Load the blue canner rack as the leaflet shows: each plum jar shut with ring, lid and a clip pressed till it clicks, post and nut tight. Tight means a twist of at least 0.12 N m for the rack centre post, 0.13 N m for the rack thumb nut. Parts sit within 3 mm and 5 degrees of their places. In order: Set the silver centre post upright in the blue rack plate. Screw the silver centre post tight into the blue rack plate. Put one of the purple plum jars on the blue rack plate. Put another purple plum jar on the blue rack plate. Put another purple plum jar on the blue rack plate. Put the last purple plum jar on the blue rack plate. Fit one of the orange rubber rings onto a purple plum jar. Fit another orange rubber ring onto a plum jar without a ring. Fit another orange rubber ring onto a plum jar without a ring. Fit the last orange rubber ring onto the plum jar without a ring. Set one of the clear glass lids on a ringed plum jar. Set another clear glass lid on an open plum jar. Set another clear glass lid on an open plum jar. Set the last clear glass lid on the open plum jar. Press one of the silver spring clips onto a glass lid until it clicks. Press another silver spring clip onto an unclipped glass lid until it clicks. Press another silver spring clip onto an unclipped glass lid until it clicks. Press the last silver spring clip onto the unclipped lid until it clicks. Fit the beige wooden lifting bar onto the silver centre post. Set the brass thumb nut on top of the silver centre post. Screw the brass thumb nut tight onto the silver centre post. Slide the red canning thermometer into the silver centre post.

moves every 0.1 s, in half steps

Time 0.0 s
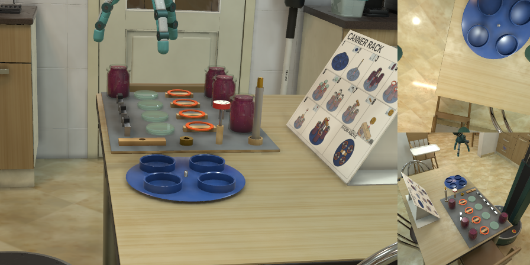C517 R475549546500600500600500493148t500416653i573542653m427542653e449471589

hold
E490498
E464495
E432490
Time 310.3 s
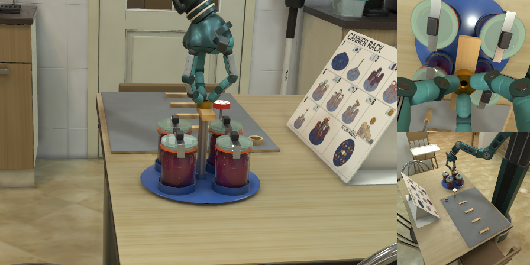C517 R505580567501600500403501525017t500486648i515509649m484509650e439525616

R500508502500528502500
R500508502500524502500
R498508502500522500500
hold
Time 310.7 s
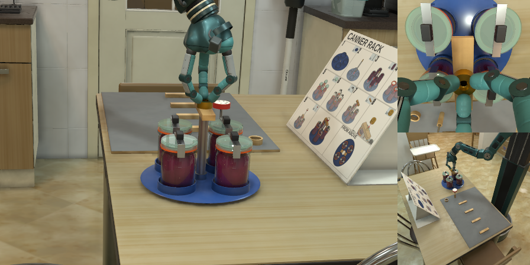C517 R505580567501600499409501540017t500486648i515508650m484509650e439526618

R500508502500508502500
hold
hold
hold
R498508502502508502500t500506496i484491489m518490489
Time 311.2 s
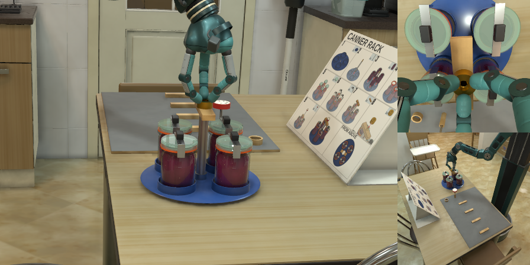C517 R505580567500600499409501542017t500485648i515508650m484509650e439526618

Rt500487502i505503499m497502499
R501506504500508502500t500474505i521512503m481511503
R501490508t500471505i525514503m478513503
R501472514500500500500t500479503i523513503m478513503
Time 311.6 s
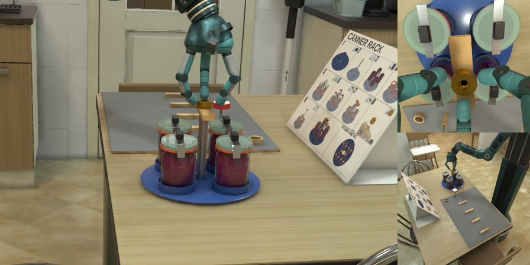C517 R505579567500600500411500545053t500464652i529517652m471517652e439526618

R504466530500492500500t500492500i510505500m491505500
R508474551500486500500t500499500i502501500m498501500
R515492579500478502500
R519512602500470502500
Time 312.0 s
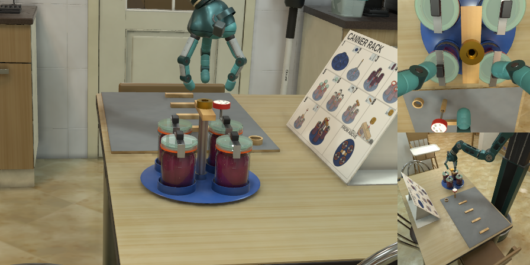C517 R507574578500600500407500535072t500456652i538522652m462522652e438528623

R524526618500464500500
R525532625502462500500
R523536626502462500500
R523538622502464500500
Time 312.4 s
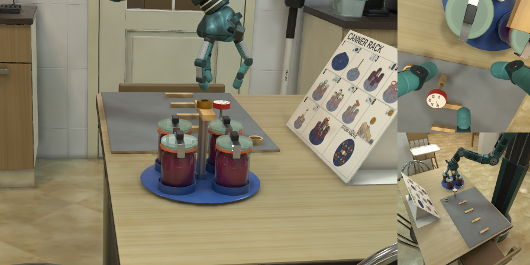C517 R512581604500600499400500509071t500457652i538522652m462522653e434531632

R520534606502468500500
R518528588502474500500
R512522563500482500500
R507514539500488500500
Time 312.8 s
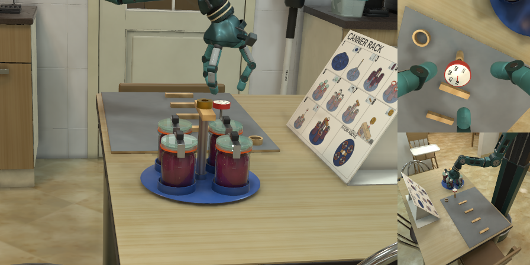C517 R516587624499600499401499489071t500457652i538522652m462522653e434531637

R503506518
R501500506
hold
hold
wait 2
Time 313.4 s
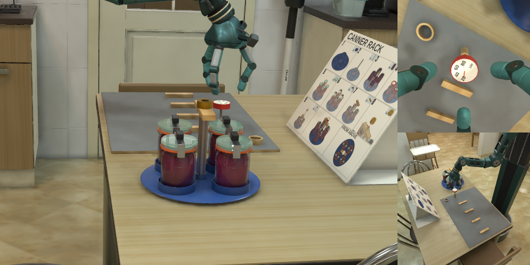C517 R516588626499600500401499487071t500457652i538522652m462522653e434531637

R500502500
hold
hold
R502500498
hold
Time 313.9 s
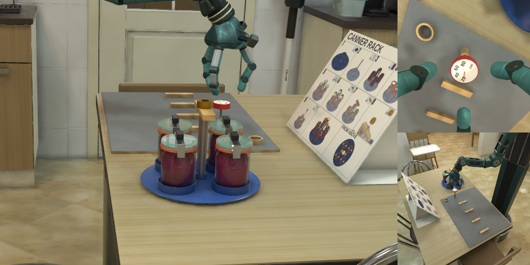C517 R516588626499600500401499487071t500457652i538522652m462522653e434531637

R500500500
R500518500t500506500i495497500m505497500
R500550498502500498500t500511500i491495500m510494500
R499558496t500512500i490494500m510494500
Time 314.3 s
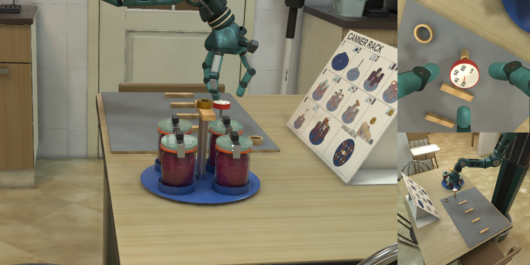C517 R516593626500600500401500487061t500462653i534520652m466520653e434531637

R500544498t500512500i490494500m511494500
R502522500t500511500i490494500m510494500
R500508500t500505500i496498500m505497500
hold
